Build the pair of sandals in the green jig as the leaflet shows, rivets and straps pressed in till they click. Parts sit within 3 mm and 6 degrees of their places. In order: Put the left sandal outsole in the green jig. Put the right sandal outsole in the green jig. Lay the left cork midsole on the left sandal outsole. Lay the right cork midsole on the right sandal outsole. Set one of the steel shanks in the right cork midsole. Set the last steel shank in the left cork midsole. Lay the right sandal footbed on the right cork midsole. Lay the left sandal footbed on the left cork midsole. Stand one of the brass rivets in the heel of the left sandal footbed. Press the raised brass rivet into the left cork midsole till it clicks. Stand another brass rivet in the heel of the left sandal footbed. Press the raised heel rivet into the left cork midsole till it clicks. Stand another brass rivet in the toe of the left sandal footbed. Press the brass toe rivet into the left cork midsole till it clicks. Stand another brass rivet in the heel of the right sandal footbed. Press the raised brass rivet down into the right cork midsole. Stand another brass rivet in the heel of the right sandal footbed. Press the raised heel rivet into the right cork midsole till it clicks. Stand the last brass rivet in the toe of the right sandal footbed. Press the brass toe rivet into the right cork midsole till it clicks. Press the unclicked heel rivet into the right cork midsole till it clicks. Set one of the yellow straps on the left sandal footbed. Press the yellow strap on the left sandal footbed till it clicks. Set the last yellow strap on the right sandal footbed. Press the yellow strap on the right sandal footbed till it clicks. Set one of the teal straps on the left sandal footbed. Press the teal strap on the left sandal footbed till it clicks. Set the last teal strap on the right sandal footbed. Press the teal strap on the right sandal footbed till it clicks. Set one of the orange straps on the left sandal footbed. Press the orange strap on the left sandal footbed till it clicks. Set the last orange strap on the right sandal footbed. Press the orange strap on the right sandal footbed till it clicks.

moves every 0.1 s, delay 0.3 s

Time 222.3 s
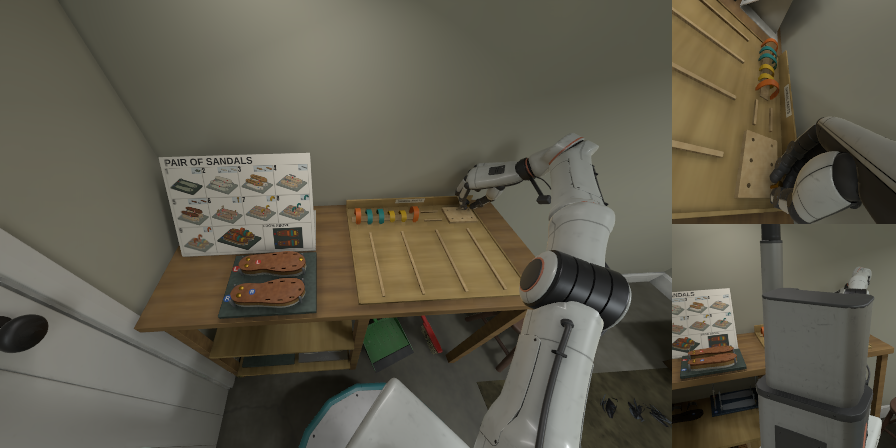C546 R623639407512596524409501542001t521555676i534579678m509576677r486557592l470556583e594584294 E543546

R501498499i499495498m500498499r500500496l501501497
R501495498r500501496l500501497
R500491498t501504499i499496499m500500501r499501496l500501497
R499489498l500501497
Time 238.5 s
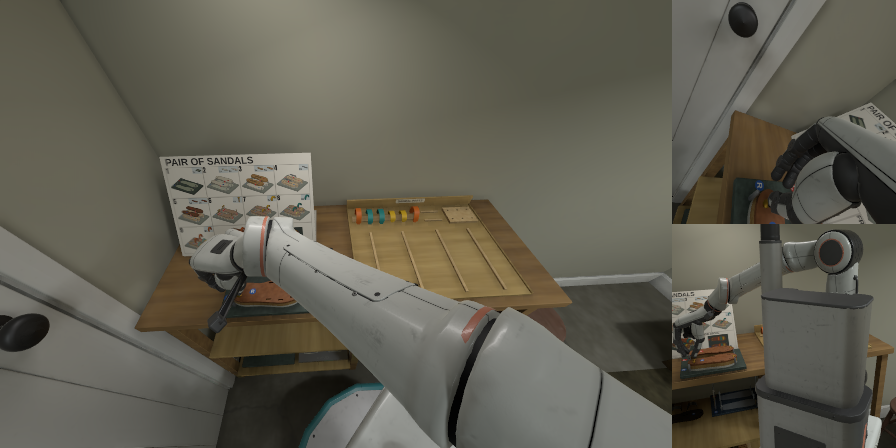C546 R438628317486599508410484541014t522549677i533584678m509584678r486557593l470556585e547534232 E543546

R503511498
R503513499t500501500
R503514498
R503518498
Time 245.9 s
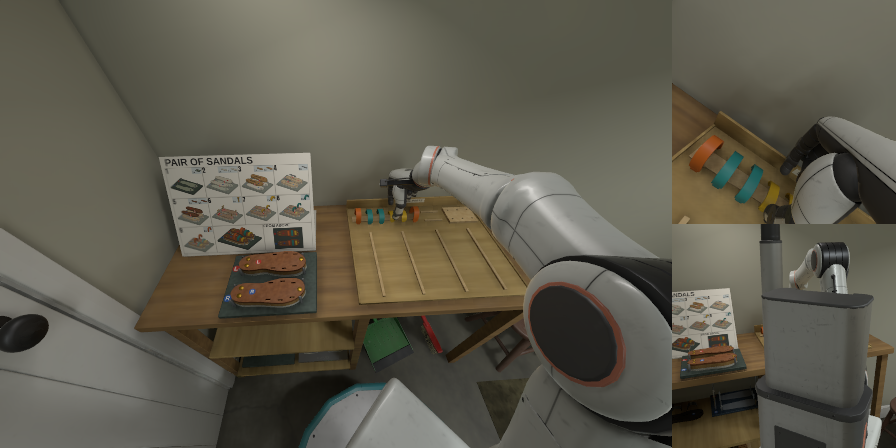C546 R552635397500600503494497600029t521531677i521602678m509562605r486557594l470556585e554542263 E543546

R501509497
R500509498
R500507499501499500500
R500504499
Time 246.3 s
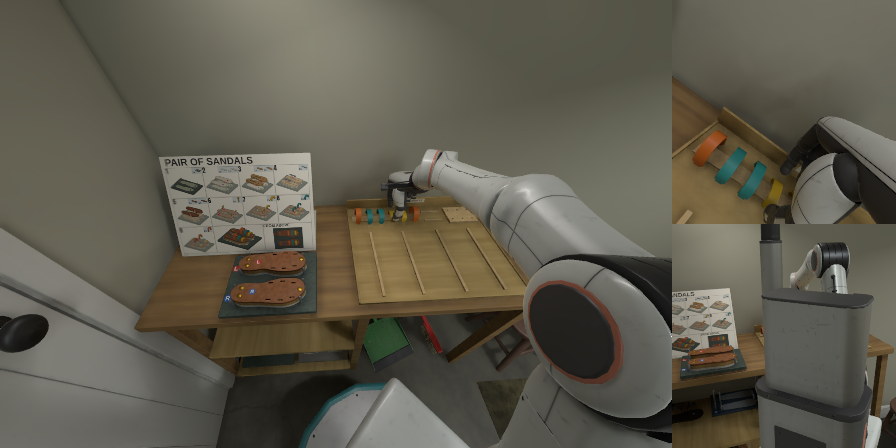C546 R552638396500600503492497600029t521531677i521602678m509562605r486557594l470556585e554542264 E543546

hold
hold
hold
hold
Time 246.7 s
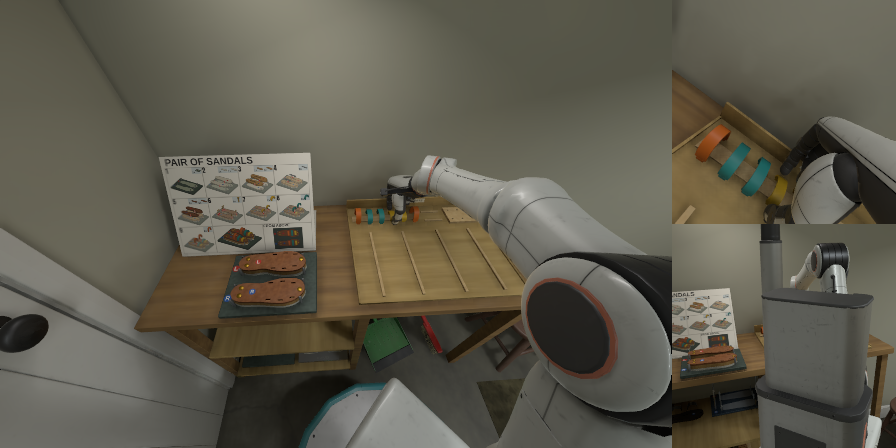C546 R552641396500600504491496600029t521531677i521602678m509562605r486557594l470556585e555542264 E543546

hold
R499498498
hold
R500499498
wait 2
Rt501506500i500497500
Rt501511500i500491500
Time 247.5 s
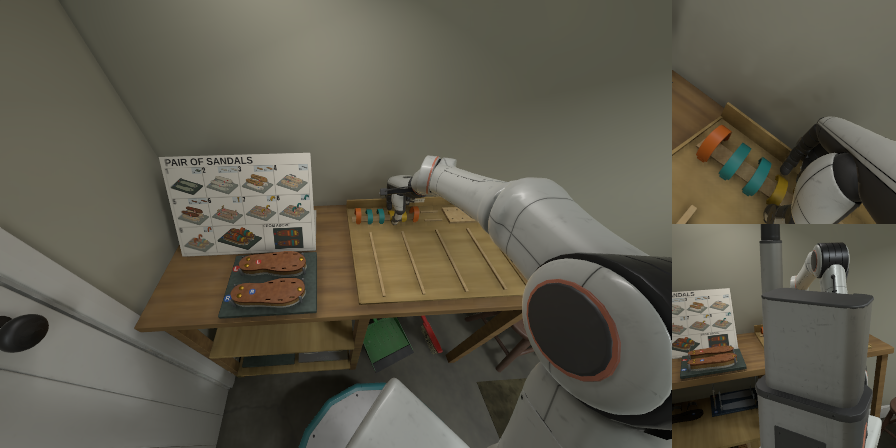C546 R552641396500600504491496600029t521531677i521602678m509562605r486557594l470556585e554542264 E543546

Rt500514500i500488500
Rt500507500i501487500
Rt500504498i501496498l501500499
Rt501511496i502490496m500500497r499500496l501500497
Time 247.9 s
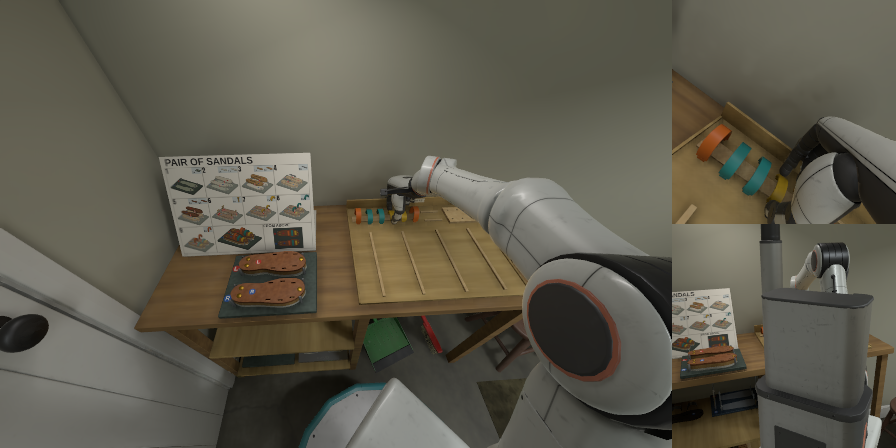C546 R552641396500600504491496600020t522538677i521597678m509561605r486557594l470556585e554542264 E543546

Rt502518494i502485494m500500495l501500496
Rt502519495i502483496r500500496
R500497499m500500495r500500496l501501496
R500491499t501517496m500500496r500501496
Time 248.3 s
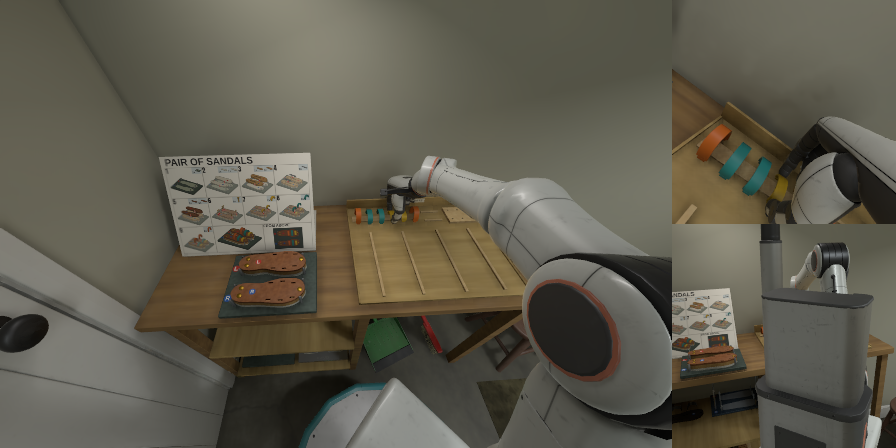C546 R552641396500600504491496600018t521539676i522596678m509562602r486557591l470556582e554542264 E543546

R500483499m500500496r500501496l501501497
R500474498m500500496r500501496l500501497
R497470497t502517496m500500496r500501496l500501497
R485473489m500500496r500501496l500501497
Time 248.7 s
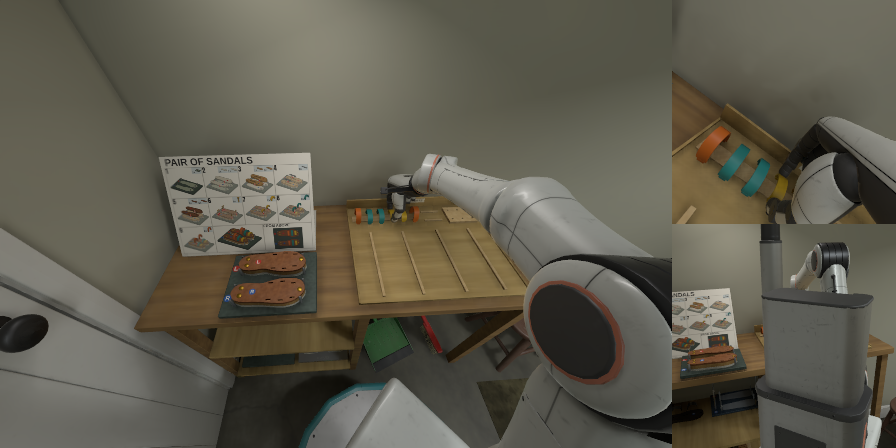C546 R552639396500600504491496600018t521539676i522595678m509562597r486558587l470557579e554542264 E543546

R472481481m500501496r499501496l500501497
R462490474
R458496472m500502498r499502498l500501498
R457499471
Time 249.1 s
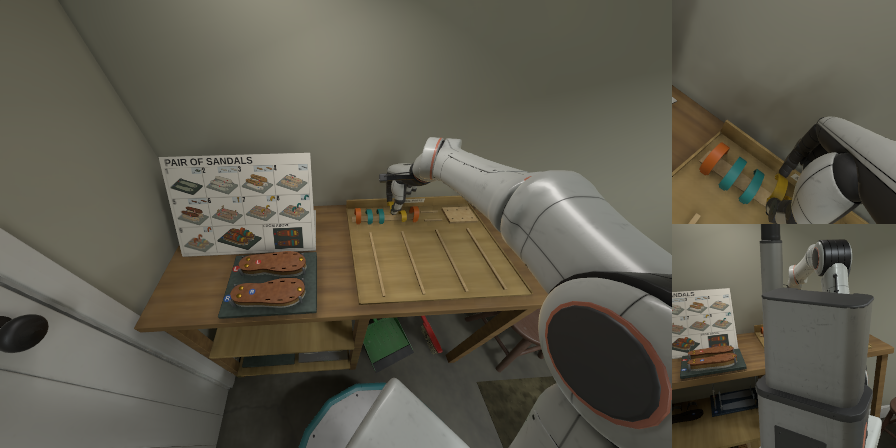C546 R545627392500600504491496600018t521539676i522596678m509562592r486559582l470558574e553539256 E543546

R457499472
R458499472499500501500
R458499471
R458499471
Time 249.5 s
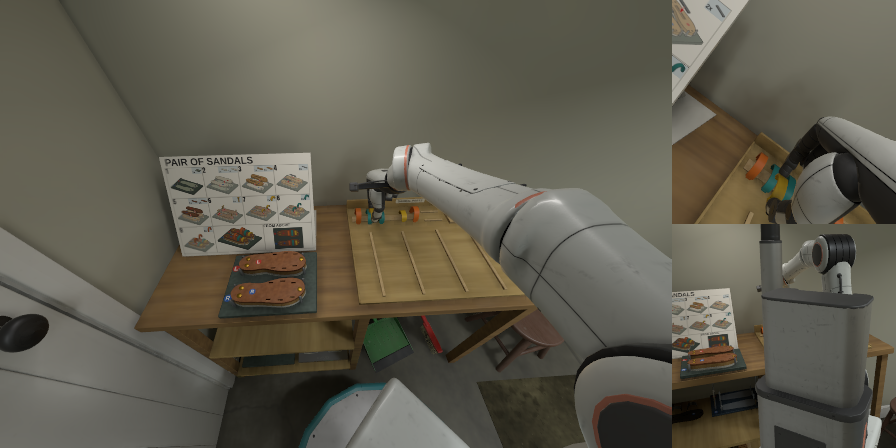C546 R529626381500600504491496600019t522539676i522596678m509564590r485560580l469559573e550536248 E543546

R457500472
R457500472
R459499472
R458499471
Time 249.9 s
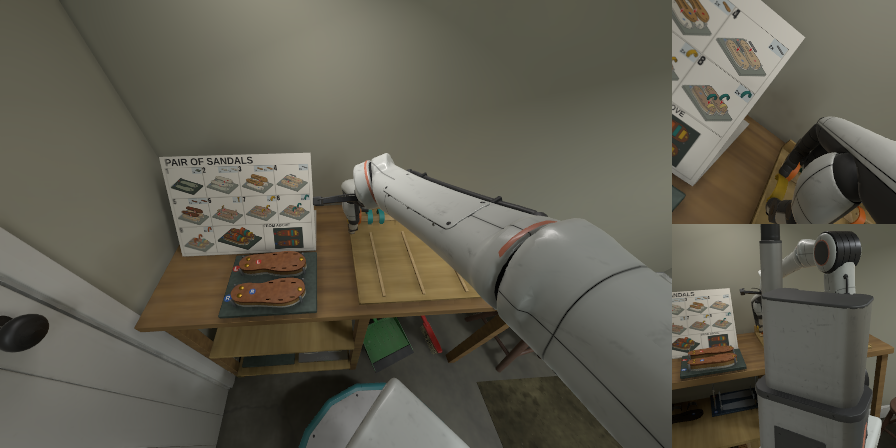C546 R511626369500600504492496600019t522539676i522596678m509564590r485560580l469559573e549535239 E543546

R458499472
R460500473
R462501474
R468502478
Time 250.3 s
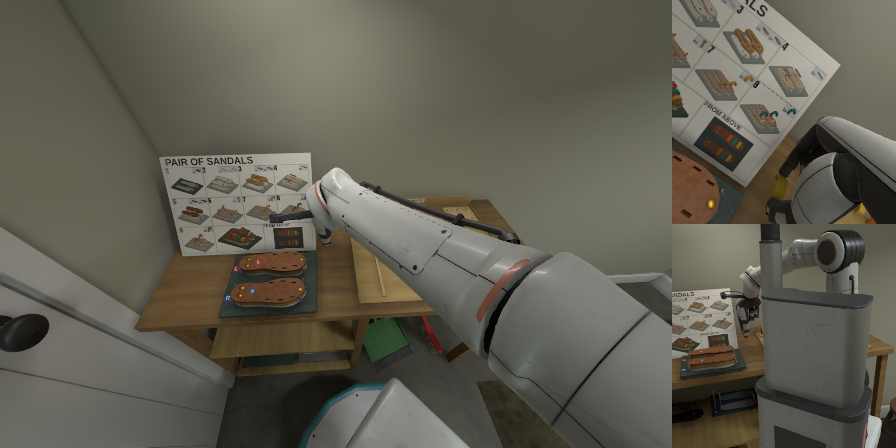C546 R493626357500600505492495600019t522539676i522596678m509564590r485560580l469559573e548534234 E543546

R474504482
R482507488
R490509493
R496506497
